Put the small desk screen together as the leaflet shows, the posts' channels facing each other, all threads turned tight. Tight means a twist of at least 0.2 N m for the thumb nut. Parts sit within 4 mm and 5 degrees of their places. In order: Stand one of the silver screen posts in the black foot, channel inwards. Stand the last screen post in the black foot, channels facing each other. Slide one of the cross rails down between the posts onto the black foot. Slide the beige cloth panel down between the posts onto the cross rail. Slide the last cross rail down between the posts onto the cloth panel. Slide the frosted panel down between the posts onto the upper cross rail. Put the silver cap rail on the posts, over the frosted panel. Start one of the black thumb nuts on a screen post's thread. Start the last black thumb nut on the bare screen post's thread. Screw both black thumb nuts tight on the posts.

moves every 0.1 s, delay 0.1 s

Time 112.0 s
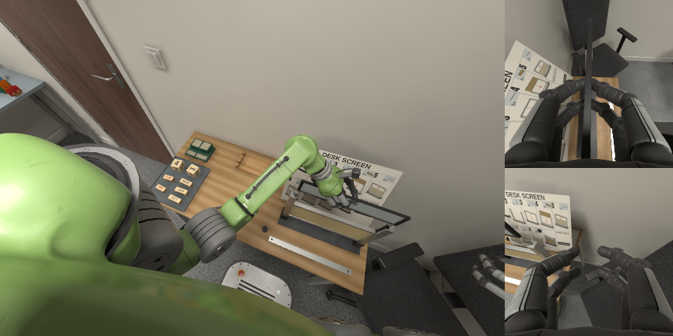C558 R650640262512564576599501484026t519479646i518521646m482520647r482479646e568616223 L572642309568567472462500408000t518506646i518492646m482492646r482506646e471618279

L498500502
R498499502
L498501500
R499499498 L499506500499499500500
L499509500499498501500
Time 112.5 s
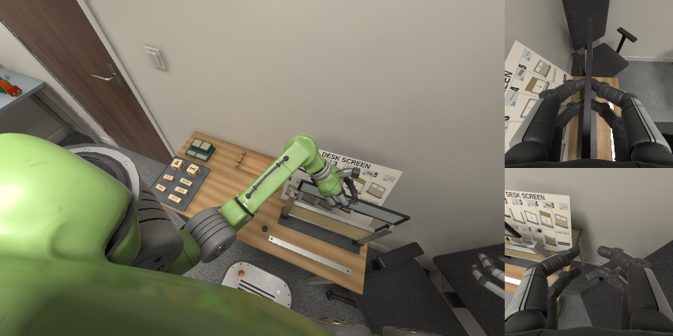C559 R650640262512564576599501484026t519479646i518521646m482520647r482479646e568616222 L572643309569567471462500408000t518506646i518492646m482492646r482506646e471618278

L499506500
hold
L498499500
hold
hold
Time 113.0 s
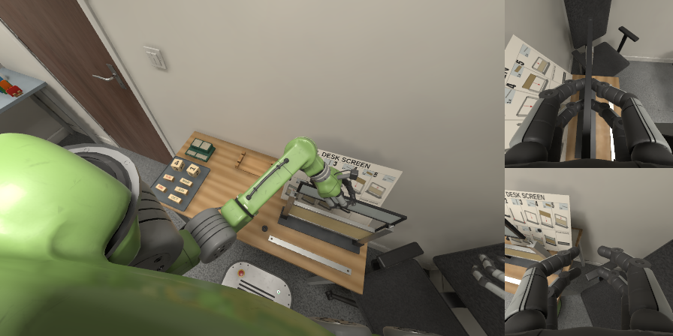C558 R650640262512564576599501484026t519479646i518521646m482520647r482479646e568616222 L572645309568567472463499407000t518506646i518492646m482492646r482506646e471618278

hold
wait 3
L499498498
hold
hold
L498500498503500502500
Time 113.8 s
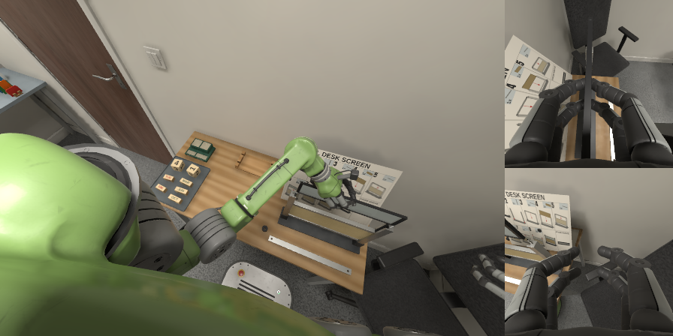C558 R650640262512564576599501484026t519479646i518521646m482520647r482479646e568616222 L572645309568567472463499407000t518506646i518492646m482492646r482506646e471618278

L498500497505499504500
L499503498504499504500
L499505499502500503500
L499506499501500502500
L499505499501500502500
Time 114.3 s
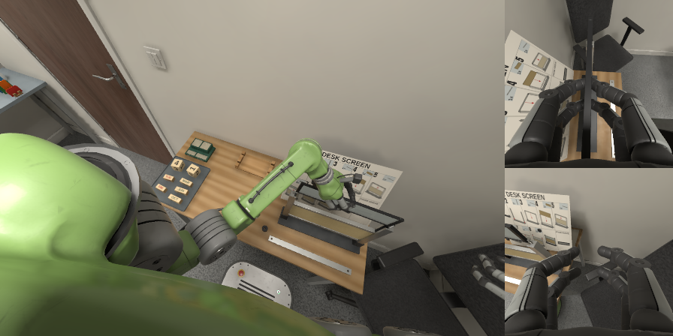C558 R651640262512564576599501484026t519479646i518521646m482520647r482479646e568616222 L572647308564573476464502407000t518506646i518492646m482492646r482506646e472618277

L501504499
L502504498500500499500
L500507499499500497500
L497510500498500496500
L497510500498500496500
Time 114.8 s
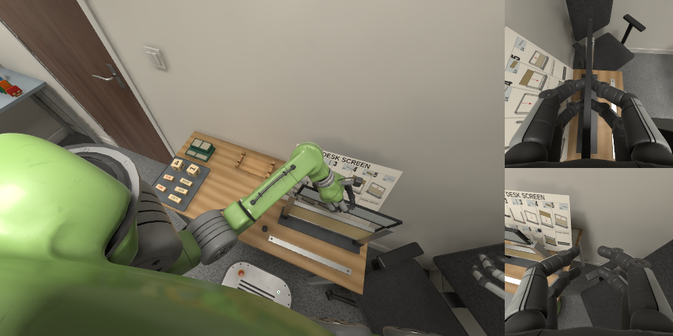C558 R650640262512564576599501484026t519479646i518521646m482520647r482479646e568616222 L573651308565572476464501407000t518506646i518492646m482492646r482506646e471620277

L497509500499500496500
L496510500499500496500
L495513500499500497500
L496516500t500476486m500534477r500468479
L497519500500500499500
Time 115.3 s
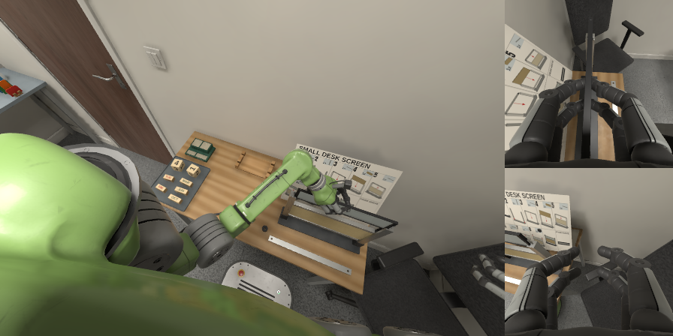C558 R651640262512564576599501484026t519479646i518521646m482520647r482479646e568616222 L572657308569567474464501407000t518506646i518492646m482492646r482506646e469623276

L498520500
L498519499
L499513499
L499507500
L498504500
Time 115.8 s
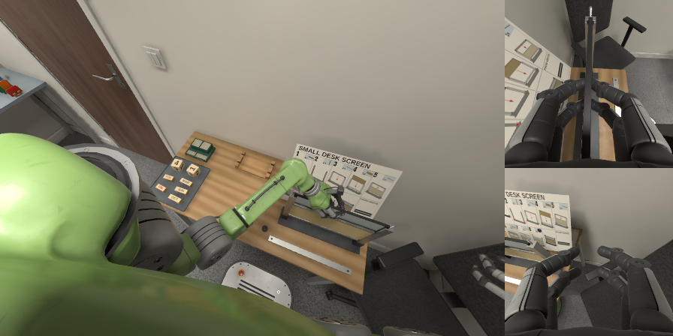C558 R651640262512564576599501484026t519479646i518521646m482520647r482479646e568616222 L572667308570567474464502407000t518506646i518492646m482492646r482506646e468626276

L498503499
hold
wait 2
Lt500488494i500519490m500519490r500482491
Lt500501500i500501500m500501500r500499500
Li500499500m500499500r500501500
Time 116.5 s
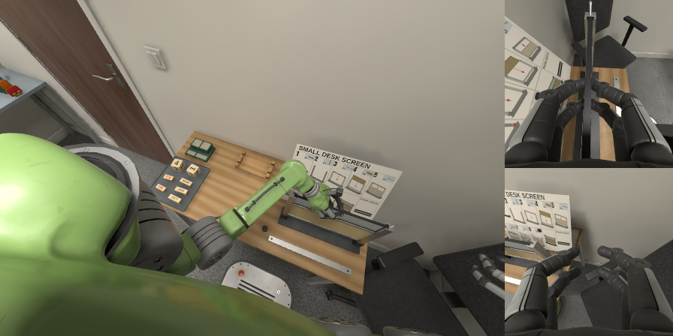C558 R651640262512564576599501484026t519479646i518521646m482520647r482479646e568616222 L572668308570567474464502407000t518507646i518492647m482492646r482507646e468626276

Lt500501500i500499500m500499500r500501500
Lt500501499i500499499m500499499r500501499
Lt500502499i500498499m500498499r500502499
Lt500510500i500492500m500491500r500509500
Lt500513500i500487499m500487500r500513500
Lt500510501i500491500m500491501r500511501
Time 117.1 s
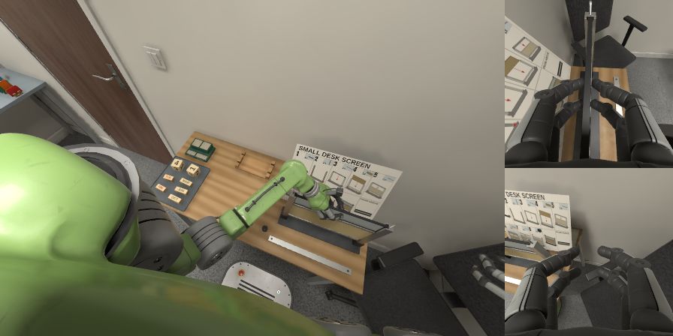C558 R651640262512564576599501484026t519479646i518521646m482520647r482479646e568616222 L572668308570567474464502407017t518516646i518484646m482483646r482515646e468626276

hold
hold
hold
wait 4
L497493500
L494482501
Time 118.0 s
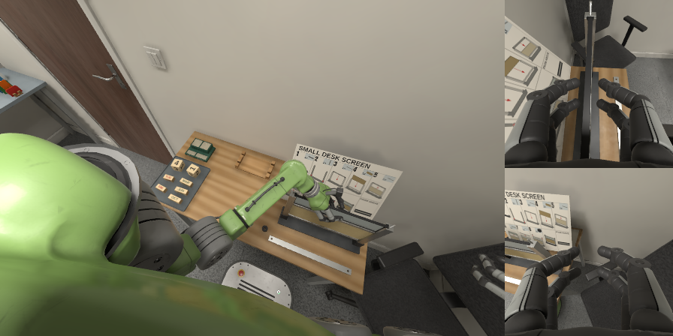C558 R651640262512564576599501484026t519479646i518521646m482520647r482479646e568616222 L572667308570567474464502407026t518521647i518479646m482478647r482521647e468626275

L490471504500499500500
L487463508500497500500
L480466517500495500500
L471478528500493501500
L466488535499492501500
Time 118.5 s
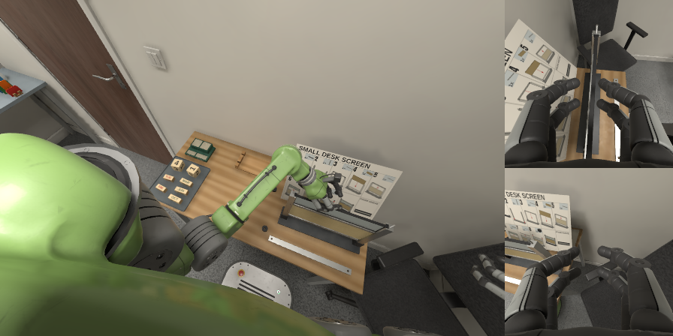C558 R651640262512564576599501484026t519479646i518521646m482520647r482479646e568616222 L563652317571567480471502404026t518521647i518479646m482479647r482521647e465621275

L465492538500492500500
L464494537500492500500t500505499i500495500m500495500r500506500
L463495536500491501500t500506499i500494500
L462495535500491501500t500505500m500495500
L460494533500491500500
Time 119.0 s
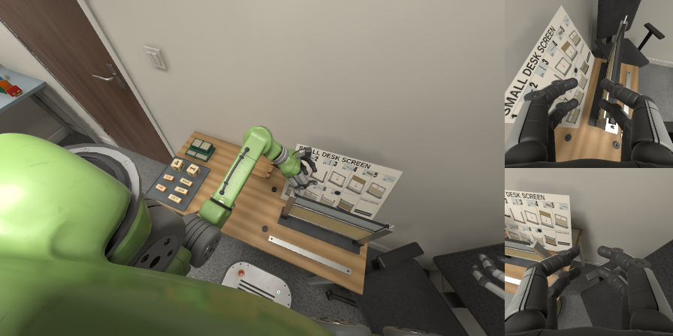C558 R651640262512564576599501484026t519479646i518521646m482520647r482479646e568616222 L544648337573567491487501401036t518526646i518474646m482474647r482526647e462619276

L458494531500490500500
L457494529500490500500
L456494527500490499500
L454494525500490499500
L453494523500490500500
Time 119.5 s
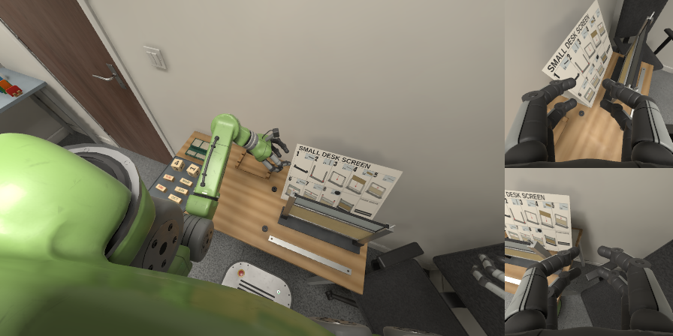C558 R651640262512564576599501484026t519479646i518521646m482520647r482479646e568616222 L521645354575566504505500400038t518527647i518473646m482473647r482527647e458618277

L452495521500491500500
L452494520500491499500
L452493519501491499500
L453494519500492499500e492499510
L453494519500494499500e491498514
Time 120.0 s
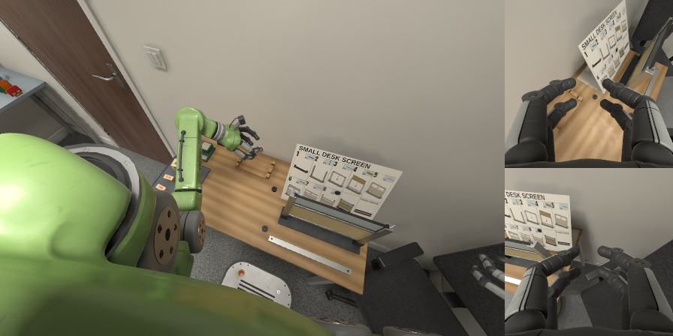C558 R651640262512564576599501484026t519479646i518521646m482520647r482479646e568616222 L495641366574565516521500402038t518527647i518473646m482473647r482527647e454616281

L458495516500495499500e491496514
L467496513500496500500e492496511
L479498508500497500500
L491498503
hold
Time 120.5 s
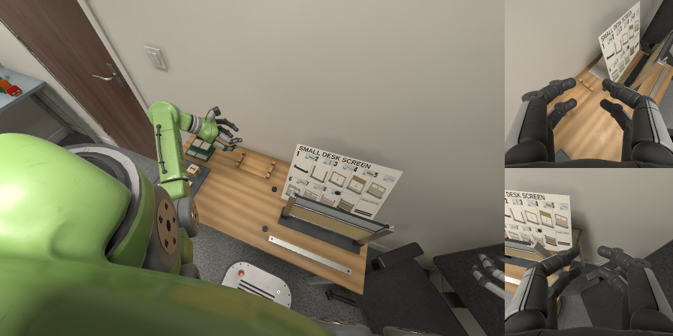C558 R651640261512564576599501484026t519479646i518521646m482520647r482479646e569616222 L480640373574564521527499404038t518527647i518473646m482473647r482527647e451615286

hold
hold
hold
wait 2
L499500499
hold
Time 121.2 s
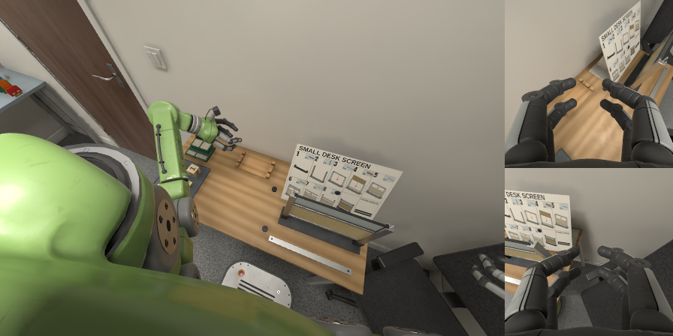C558 R651640262512564576599501484026t519479646i518521646m482520647r482479646e568616222 L480640373574564521528500404038t518527647i518473646m482473647r482527647e451615286

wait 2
B499496500
B495485500
B490471500
B487462500
B487462499
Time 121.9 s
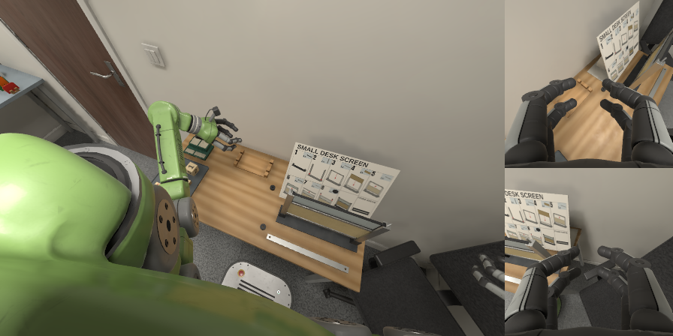C559 R652639260512564575599500484026t519479646i518521646m482520647r482479646e573616217 L481641371574563521528499404038t518527647i518473646m482473647r482527647e456615281

L505497495 B490472499
B495487500
hold
hold
hold
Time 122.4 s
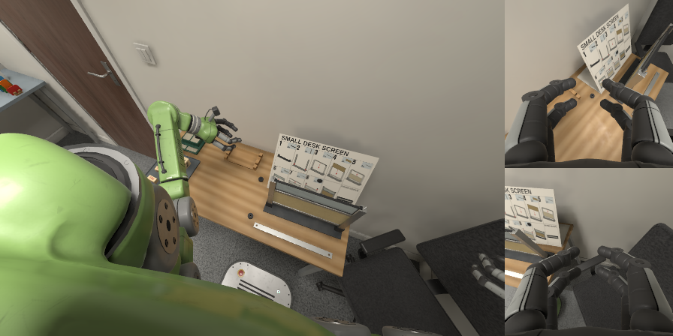C558 R649640263511564576599501484026t519479646i518521646m482520647r482479646e565616225 L478640374574564521528500404038t518527647i518473646m482473647r482527647e448615289

hold
hold
hold
hold
hold
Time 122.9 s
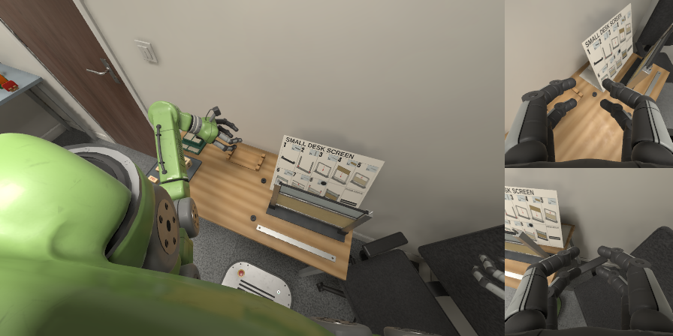C558 R651640261512564576599501484026t519479646i518521646m482520647r482479646e568616222 L480640373574564521528500404038t518527647i518473646m482473647r482527647e450615286

hold
Re500499500 L505494497500501502500e503503497
L517484490501502505500e507502493
L529474483502504508500
R502500496 L537469478503505510500
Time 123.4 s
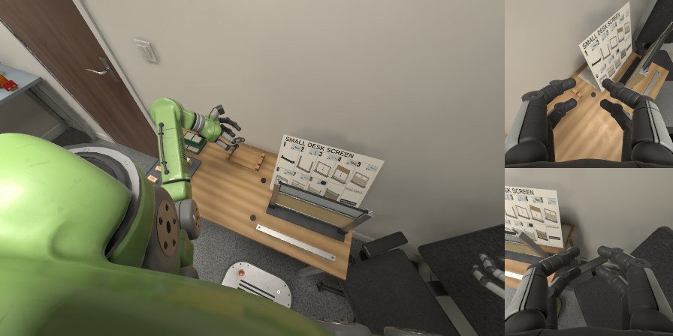C559 R651639261512564576599500484026t519479646i518521646m482520647r482479646e569615221 L486635369571567520526502403038t518527647i518473646m482473647r482527647e454614282

L541470475503506511500
L541474473502507512500
L539482470501508513500
L537491466501508513500
L535501462501509513500
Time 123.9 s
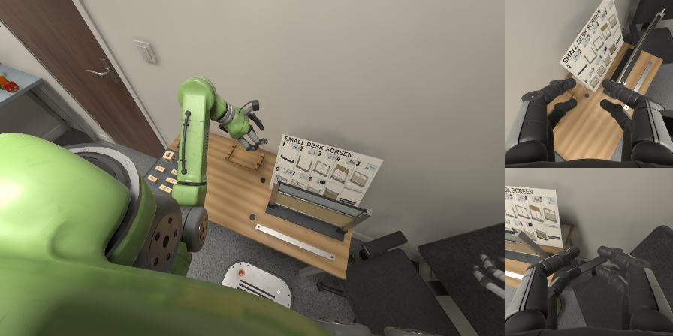C558 R651640261512564576599501484026t519479646i518521646m482520647r482479646e568615222 L509622353554583516510512401038t518527647i518473646m482473647r482527647e459610279

L533512460501509512500
L528520459501509512500
L524526459500509512500
L522531460499509512500
L520532461499509512500
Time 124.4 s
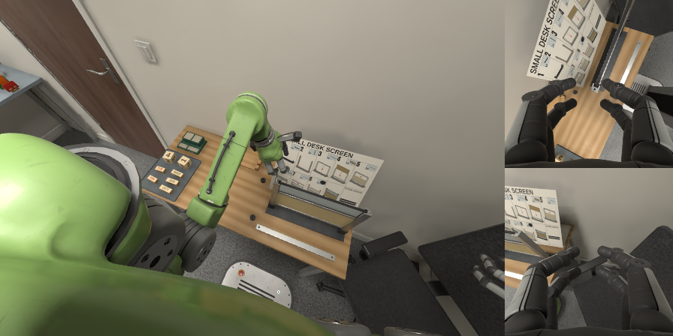C558 R651640261512564576599501484026t519479646i518521646m482520647r482479646e568615222 L523633333536593511493514401038t518527647i518473646m482473647r482527647e461613272

L519532462499508511500
L519532462498508510500
L519533462498508509500
L519534463498507508500
L518537466498506508500
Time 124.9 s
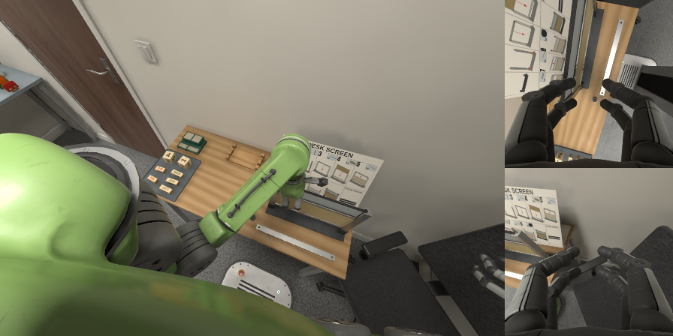C558 R651640261512564576599501484026t519479646i518521646m482520647r482479646e568615222 L533651312518598505475509404038t518527647i518473646m482473647r482527647e462617269

L515541469498506507500
L513545474498506505500
L510548479499505504500
L507550485499504504500
L504552490499503503500
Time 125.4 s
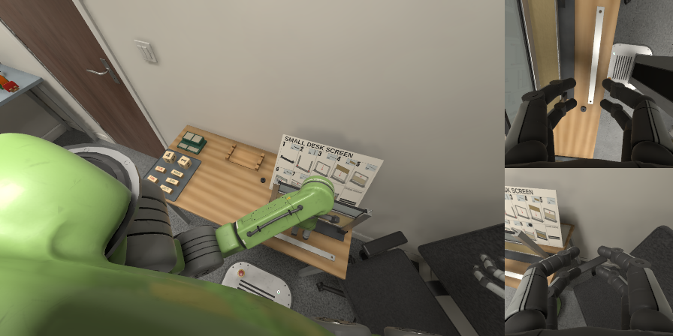C558 R651640261512564576599501484026t519479646i518521646m482520647r482479646e568615222 L540676297505600502465504406038t518527647i518473646m482473647r482527647e466623269

L502553494499502502500
L501553498499502501500
L500553500499502501500
L499550500
L499542500
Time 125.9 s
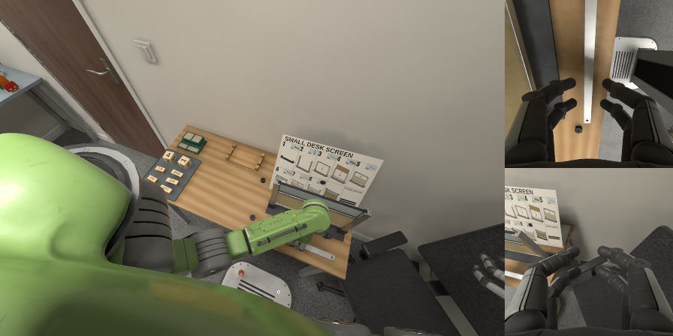C558 R651640261512564576599501484026t519479646i518521646m482520647r482479646e568615222 L542705295499600500461499408038t518527647i518473646m482473647r482527647e470631270

L499531501
L498517501
hold
hold
hold
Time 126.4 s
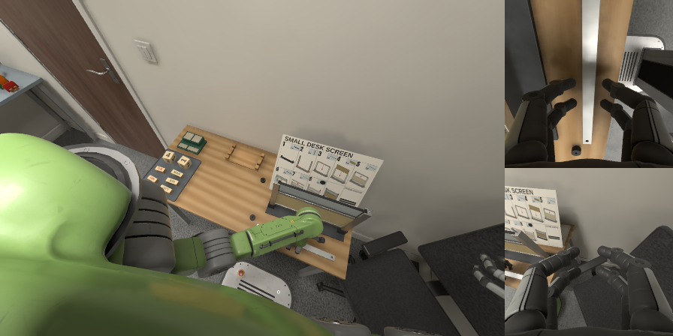C558 R651640261512564576599501484026t519479646i518521646m482520647r482479646e568615222 L542716295500600500461500408038t518527647i518473646m482473647r482527647e471633270

hold
hold
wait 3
L500504499
L501510498
L501513498
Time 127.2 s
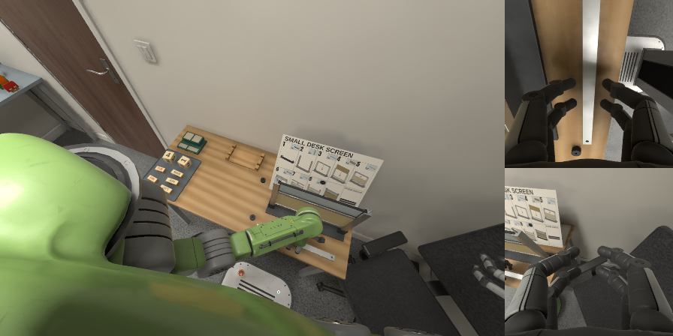C558 R651640262512564576599501484026t519479646i518521646m482520647r482479646e568615222 L542718295501600500461500408038t518527647i518473646m482473647r482527647e472634271

L500514499
L499512500
L499509500500500500500
L499505499
hold
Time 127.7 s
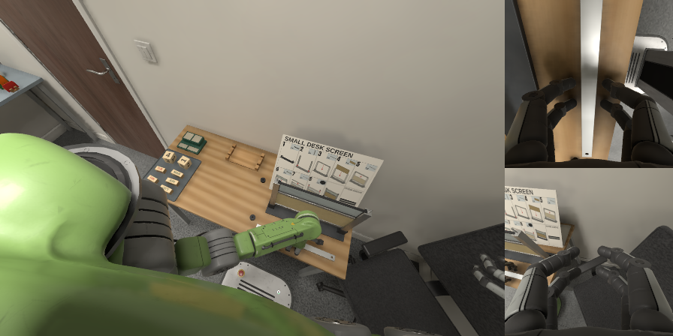C558 R651640261512564576599501484026t519479646i518521646m482520647r482479646e568615222 L542724295500600500461500408038t518527647i518473646m482473646r482527646e474635271

L498501499500500500500
Lt500497500i500502500m500502500r500498500
Lt500491500i500508500m500508500r500492500
Lt500489500i500511500m500511500r500489500
Lt500495499i500505499m500506499r500494499
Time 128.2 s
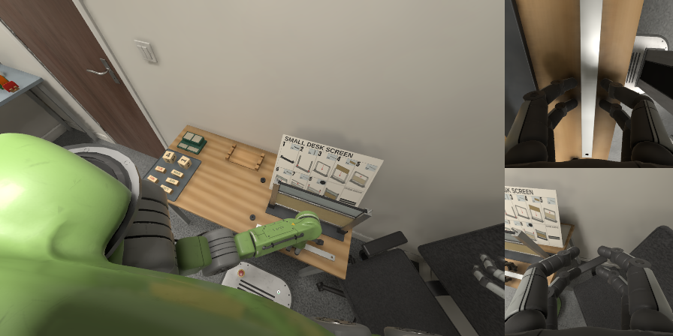C558 R651640262512564576599501484026t519479646i518521646m482520647r482479646e568615222 L542724295500600500461500408026t518520647i518478646m482478646r482521646e474635271

Lt500485495i500520493m500520493r500480493
Lt500478489i500530485m500530485r500470485
Lt500476489i500532484m500532484r500468484
Lt500477489m500532484r500468483
Li500531484
hold
Lm500531484r500469484
L499498500
L499489500
